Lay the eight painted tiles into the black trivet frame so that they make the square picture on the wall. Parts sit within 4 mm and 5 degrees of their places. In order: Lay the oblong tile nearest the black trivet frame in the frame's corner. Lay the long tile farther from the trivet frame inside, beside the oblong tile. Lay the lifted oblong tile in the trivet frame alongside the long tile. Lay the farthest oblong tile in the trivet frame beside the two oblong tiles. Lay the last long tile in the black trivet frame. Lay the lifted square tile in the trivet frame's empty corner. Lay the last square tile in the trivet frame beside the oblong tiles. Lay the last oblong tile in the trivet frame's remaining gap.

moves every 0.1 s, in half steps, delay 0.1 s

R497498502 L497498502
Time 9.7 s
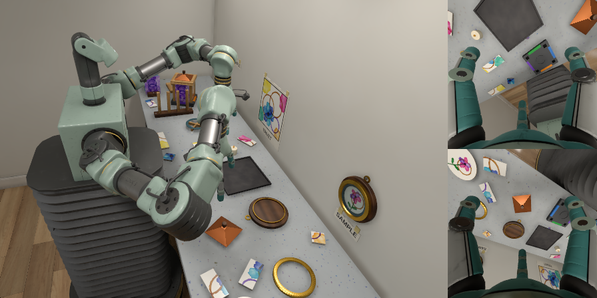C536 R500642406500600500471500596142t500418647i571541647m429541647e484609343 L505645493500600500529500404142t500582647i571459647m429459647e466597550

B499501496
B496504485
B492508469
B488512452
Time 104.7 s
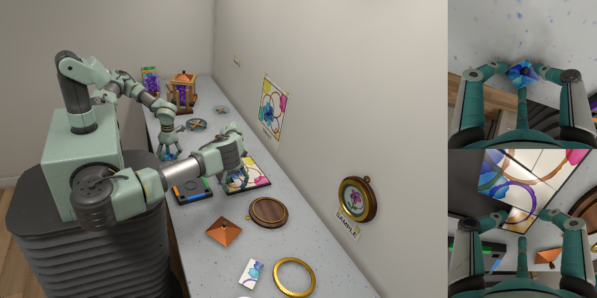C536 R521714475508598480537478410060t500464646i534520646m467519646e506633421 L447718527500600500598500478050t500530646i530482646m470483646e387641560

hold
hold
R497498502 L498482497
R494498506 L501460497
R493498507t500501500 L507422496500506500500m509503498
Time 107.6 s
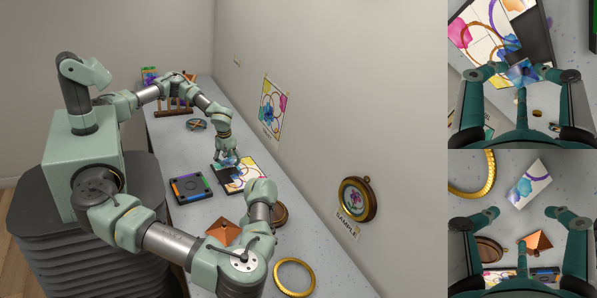C536 R533701389500600500403500526084t500450647i543525647m456525647e514632324 L518704502519598508412520457050t500530646i530482646m470482646e452633542

R490522445500540500500 L506536498
R493528464500526500500 L500522500500504500500
R494528480
R497520492500506500500
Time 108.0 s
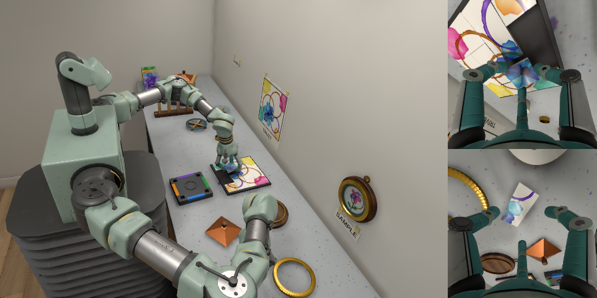C536 R532705380500600500412500547084t500450647i543525647m456525647e508635315 L519710502519598508409520463050t500530646i530482646m470482646e454636541

hold
hold
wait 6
R498496504
hold
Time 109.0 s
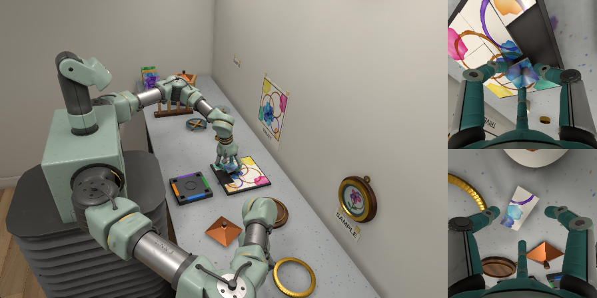C536 R532707379500600500412500548084t500450647i543525647m456525647e507636314 L519710502519598508409520463050t500530646i530482646m470482646e454637541

hold
R497498502
hold
hold
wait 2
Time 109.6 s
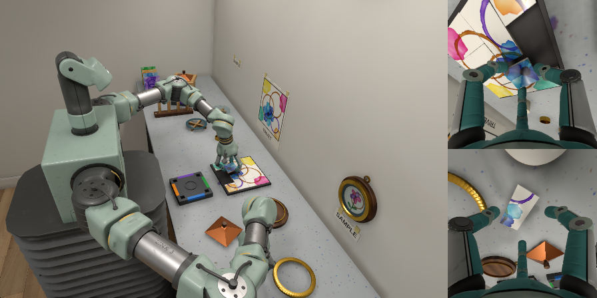C536 R532707380500600500412500548084t500450647i543525647m456525647e508637314 L519710502519598508409520463050t500530646i530482646m470482646e454637541

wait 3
L507502503501498497500
R497500499 L515506504502498496500t500496499i491502498m509503498
R500512500 L515508504
R500530500 L509510503
R500544500 L501512502
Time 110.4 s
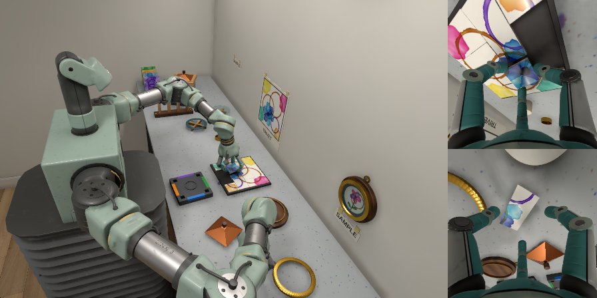C536 R532708380500600500412500548084t500450647i543525647m456525647e508637314 L521711502520598509410522462050t500530646i530482646m470482647e455637540

R498550501498498501500 L498516501
R500542500 L497512502
R498534501 L495506503
hold
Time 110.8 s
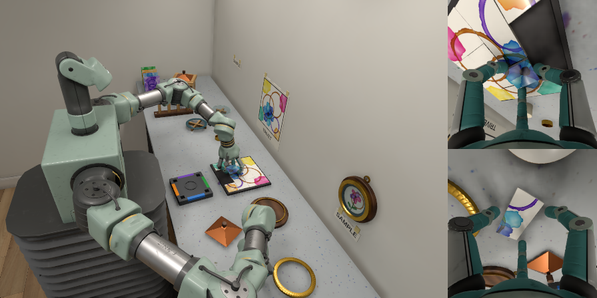C536 R532716380499600500412500548084t500450647i543525647m456525647e508641316 L522714503520597509410522462050t500530646i530482646m470482647e455639540

R497508499
hold
Rt500504500i496498500m504498500 Lt500497499i494502499m507502499
Rt500512500i490494500m511494500 L498498501t500499500i498501500m502501500
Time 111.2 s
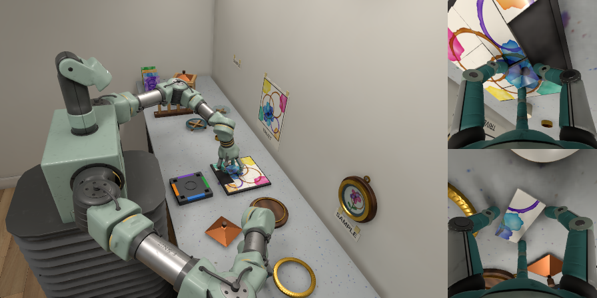C536 R532718380500600500412500547084t500450647i543525646m456525646e508642316 L521714503520597509410522462050t500530646i530482646m470482647e455639540

Rt500512500 Lt500501500i501500500m499500500
Rt500512500i490494500m511494500 Lt500502500i501499500m498499500
Rt500499500i490494500m503498500 Lt500504500i502498500m497498500
Rt500503499i498498499 Lt500505500i503498500m496498500
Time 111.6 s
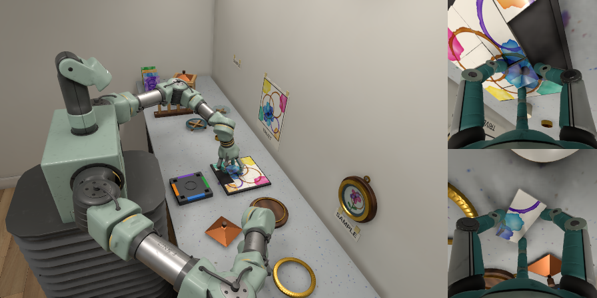C536 R532718380500600500412500547065t500460647i535521647m465521647e508642316 L521714503520597509410522462054t500531647i533481647m469481647e455639540

Rt500507498i496496498m506495498 Lt500507500i504498500m498499500
Ri498497499 Lt500507500i502499500m499500500
Rt500508499i496496499m506495499 Lt500506500i499501500
Rt500507499
